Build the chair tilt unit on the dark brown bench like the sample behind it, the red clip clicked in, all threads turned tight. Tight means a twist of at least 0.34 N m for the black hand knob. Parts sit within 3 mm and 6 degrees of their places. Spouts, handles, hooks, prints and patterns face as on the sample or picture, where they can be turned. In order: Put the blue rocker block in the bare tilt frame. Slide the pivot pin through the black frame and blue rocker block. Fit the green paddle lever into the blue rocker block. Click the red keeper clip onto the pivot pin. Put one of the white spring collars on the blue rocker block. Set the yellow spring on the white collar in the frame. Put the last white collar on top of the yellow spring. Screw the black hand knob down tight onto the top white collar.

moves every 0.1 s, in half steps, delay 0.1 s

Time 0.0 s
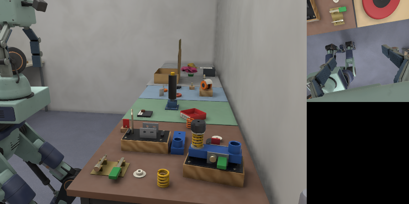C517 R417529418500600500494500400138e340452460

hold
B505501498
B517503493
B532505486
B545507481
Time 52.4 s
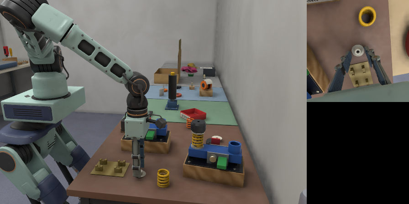C517 R492613434500600500484500401046e423490421

hold
R500500500500500502472
hold
hold
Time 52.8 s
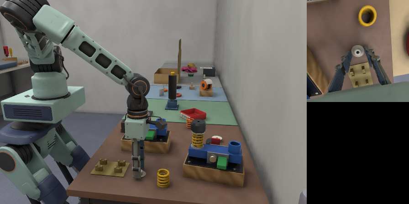C517 R492613434499600500484500401031e424490421

hold
hold
hold
hold
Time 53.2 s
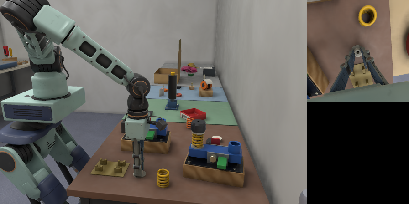C517 R492613434499600500484500401023e424490421

R500500500500500500493
R500500500500500500504
hold
hold
hold
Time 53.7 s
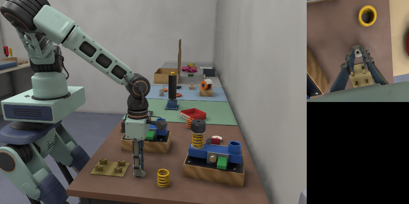C517 R492613434499600500484500401022e424490421

hold
R500478502
R499456508
R496434524
R493422543500498500500
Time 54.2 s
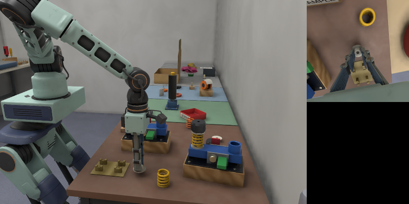C517 R491602438500600499484499401022e421484424

R490420561
R488424573502498502500
R487426577502496502500
R487428575
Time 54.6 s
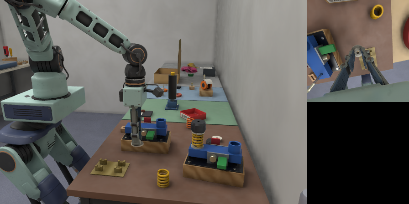C517 R489588451500600499486499401022e417472432

R487428577502496500500
R487430579502496502500
R486436583
R487446587502496502500e496472536
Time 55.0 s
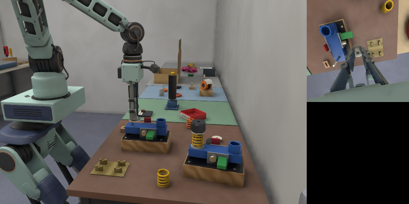C517 R486572469499600499488499401022e414462442

R485470591e507480530
R485490587502496500500e518484527
R491506567e523490520
R495514540e520496512
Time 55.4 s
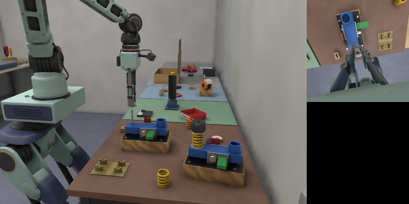C517 R483569487499600499491499400022e416458449

R497512520e512502502
hold
hold
hold
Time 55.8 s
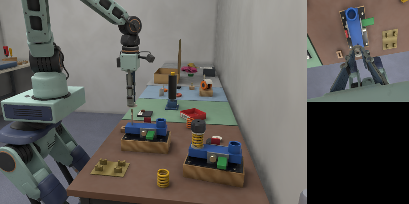C517 R482570489499600500491500400022e418458449

R500506498500498502500
R500514498
R500518498
R498516498
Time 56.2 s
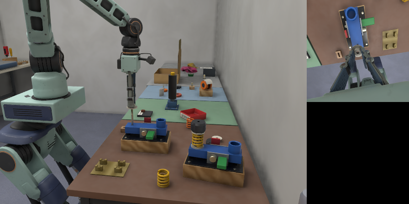C517 R482573489498600500492499400022e420458449

R500520500
R500526500
R500532500
R500536500
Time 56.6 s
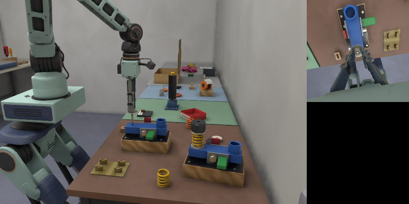C517 R482578489498600500492499400022e423460449

R500538500
R500538500
R500534500
R498530500
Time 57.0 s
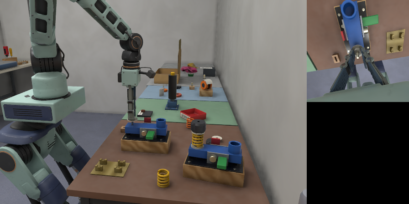C517 R482587489498600500492499400022e429462448

R500524500
R500516500
R500508500
hold
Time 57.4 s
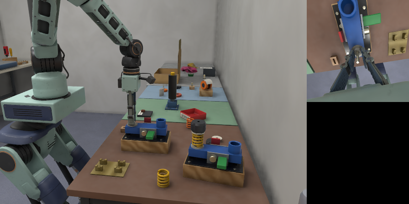C517 R482591489498600500492499400022e431464447

hold
hold
R500500500500500500514
hold
hold
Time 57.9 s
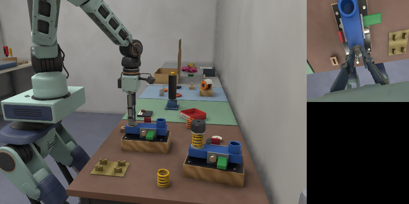C517 R482591489498600500492499400029e431464448

hold
hold
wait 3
R500480500
R500454500
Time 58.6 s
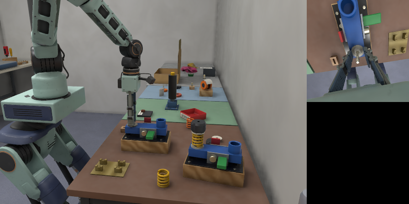C517 R482589489498600500492500400037e430463448

R500430498
R504416490
R514420468e449492491
R524436443500500500523e463506478
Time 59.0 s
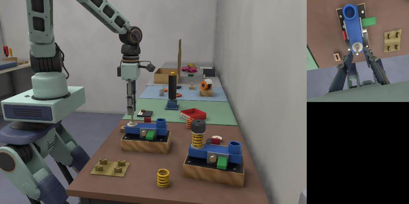C517 R483574487499600499492499400037e419458449

R533478424e487520467
R537516413
R540536409
R538542409
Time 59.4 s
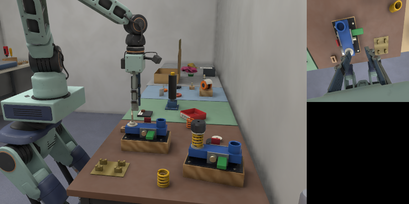C517 R490571470498600500492500400060e418464440

R537544411
R537544411498500498500
R537544411
R538542409
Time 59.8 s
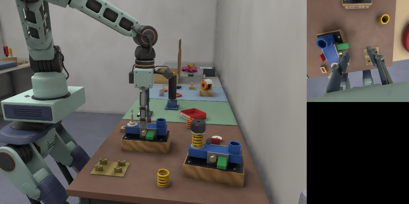C517 R498581451498600500492500400060e423474432

R539542411498500498500
R537544411
R537542415
R533538423498500498500
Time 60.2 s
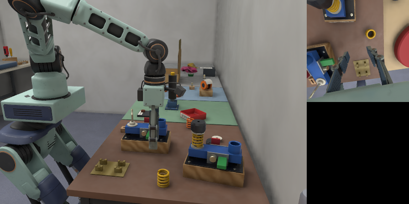C517 R506590431499600501492500400060e428486425

R524528443
R517518462
R509508481
hold
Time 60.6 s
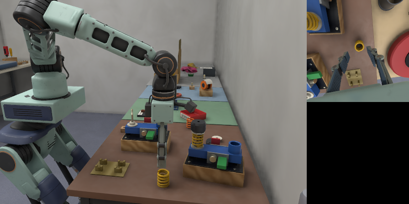C517 R511596420499600500492500400060e431492422

hold
hold
R500520500
R500540500
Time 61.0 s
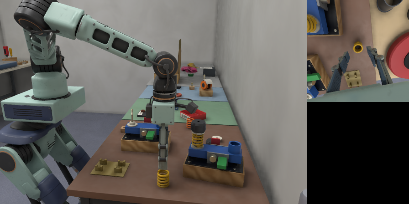C517 R511597420500600500492500400060e431493422

R500548500500500498500
R500546498
R498542500
R500532500
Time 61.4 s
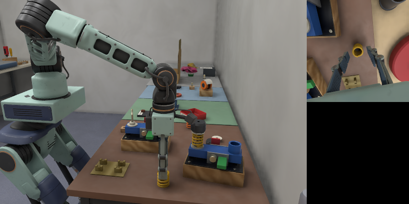C517 R511606420500600500492500400060e433498420

R500516500
R500504500
hold
R500500500500500500472
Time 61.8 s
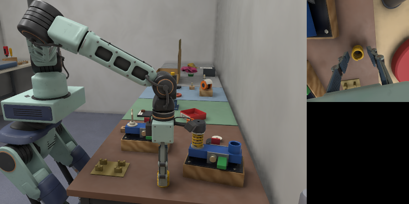C517 R511609420500600500492500400060e433499420

hold
hold
hold
hold
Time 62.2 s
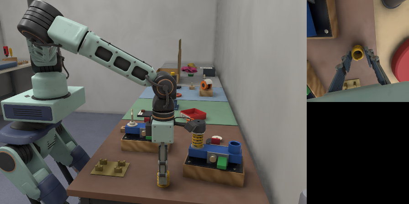C517 R511609420500600500492500400036e433499420

hold
R500500500500500500494
hold
hold
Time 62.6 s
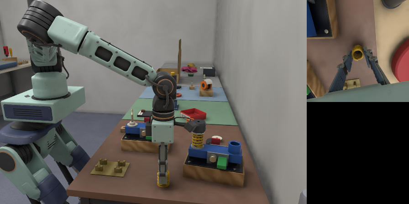C517 R511609420500600500492500400036e433499420

hold
hold
R500478502
R497454508
R487436530
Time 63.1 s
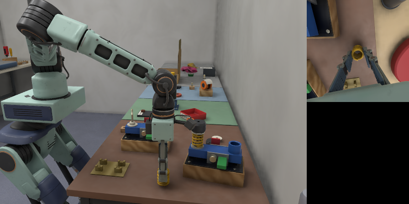C517 R511604420501600500492500400036e432496421

R477432553
R470432572
R466438581500498502500
R465442585
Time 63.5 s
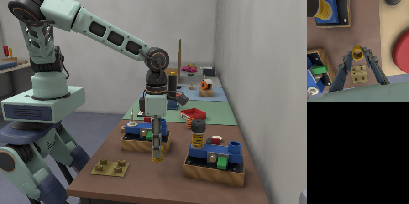C517 R505590435501600499492499400036e426483426

R465442587502498502500
R465442587
R463442587502498500500
R463444585
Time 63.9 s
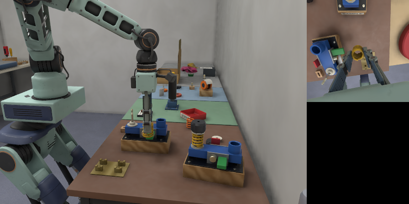C517 R497578454501600499494499400036e420470435

R463446589502498502500
R464452591502498502500
R464460593
R462472591502498500500
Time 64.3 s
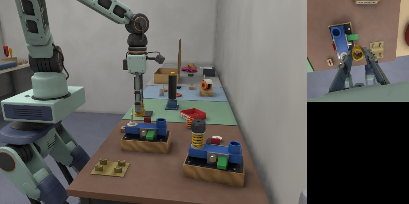C517 R489567473501600499495499400036e415460445

R465484587e493480529
R472492568502498502500
R484498544
R494500521
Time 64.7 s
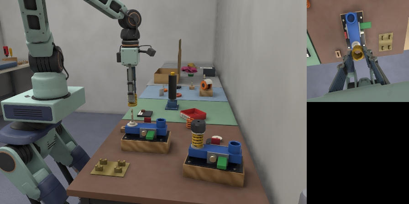C517 R483565488500600498496498400036e414456451

hold
hold
hold
R500518500502500498500
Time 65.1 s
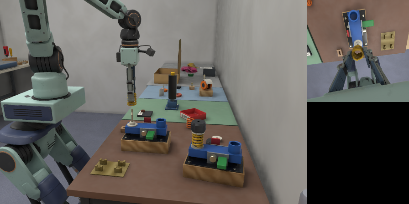C517 R483565489500600499496499400036e414456451

R498536498
R498548498
R500552500500498498500
R500552500
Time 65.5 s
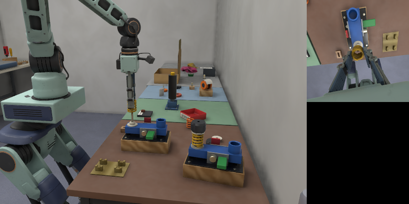C517 R483576489501600500497500400036e419458450

R500544500
R500534500
R500522500
R500512500
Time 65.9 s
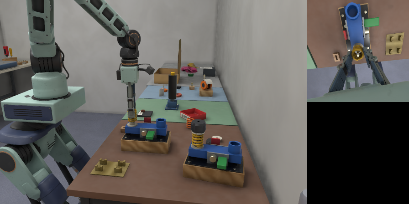C517 R483583489501600500497501400036e424459450

R500510500
R500512500
R500512500
hold
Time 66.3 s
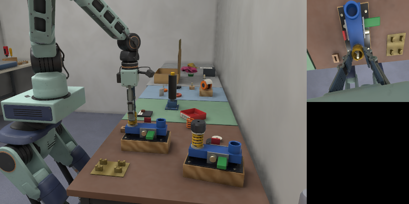C517 R483586489501600500497500400036e426460449

R498502500
hold
hold
R500502500500502500514
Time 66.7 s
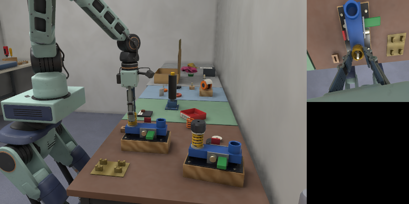C517 R483586489501600500497500400036e426460449

hold
R500502500500500500500
hold
hold
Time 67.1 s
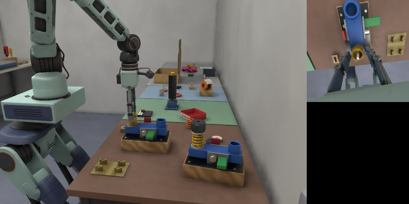C517 R483586489501600500496500400050e426460450

hold
R502476500
R508454501e474492498
R535442506500496500500
R569446510500492500512
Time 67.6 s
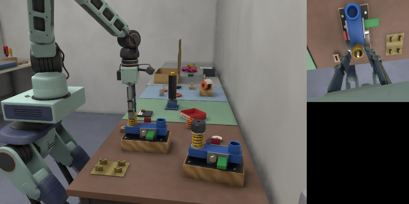C517 R484579489501600500497500400050e423459449

R595458516500490500500
R603476517500490500500
R608490518500490500500
R610502519500490500500
